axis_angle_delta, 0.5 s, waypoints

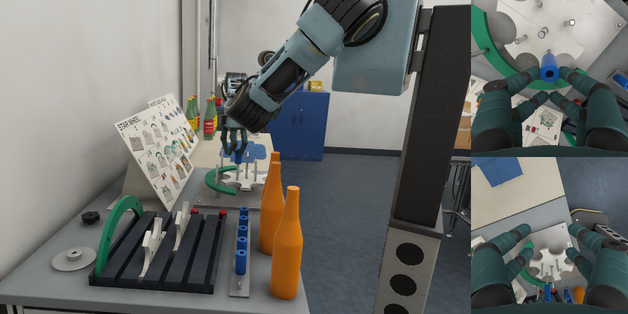R 462 -309 212, -2 -3 -100, -99 -14 3, 46, tips 18 -31 131, 19 31 131, -19 31 130, -19 -31 130. L 444 -26 135, 0 1 -100, -84 54 0, 19, tips 19 18 131, 19 -18 131, -19 -9 129, -19 7 128. Base. Camera -78 879 426, 47 -83 -29, -86 -50 4

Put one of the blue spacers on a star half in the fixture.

right position: 0.0 0.1 0.0; gripper: 4.6; thumb: 0.0 0.0 0.0; index: 0.0 0.0 0.0; middle: 0.0 0.0 0.0; ring: 0.0 0.0 0.0
left position: 0.0 0.0 -4.9; rotation: -0.60 -0.78 -0.17 0.1; gripper: 0.4; thumb: 0.0 -0.5 -0.2; index: 0.0 0.8 -0.2; middle: 0.0 -0.2 0.0; ring: 0.0 0.1 0.1
base: 0.0 0.0 0.0
